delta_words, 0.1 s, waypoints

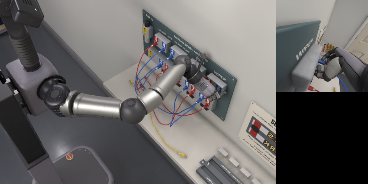R 279 1008 800, 48 86 18, 46 -7 -89, 9, tips 15 24 91, 14 55 91, 5 36 61, -9 34 56. Base. Camera 1269, -3 77 63, 100 4 0

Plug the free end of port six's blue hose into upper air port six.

R left 5 down 1 near 7 ccw 7 open 1t500501500i500501500m500501502r500500501 B500500500
